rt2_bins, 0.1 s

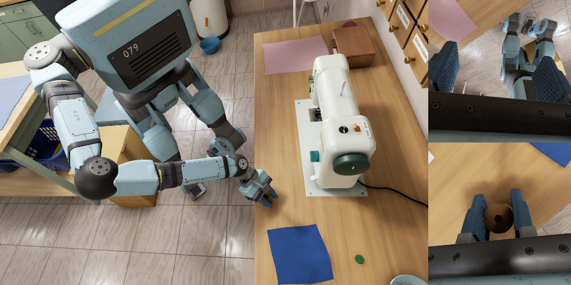R 668 -28 31, 66 12 -74, 19 -98 0, 29. L 466 334 585, 0 0 -100, 0 -100 0, 94. Camera 898 -230 858, -54 22 -81, 63 75 -22

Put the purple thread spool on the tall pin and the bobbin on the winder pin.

0 128 128 131 128 128 128 254 128 128 128 128 128 128 0
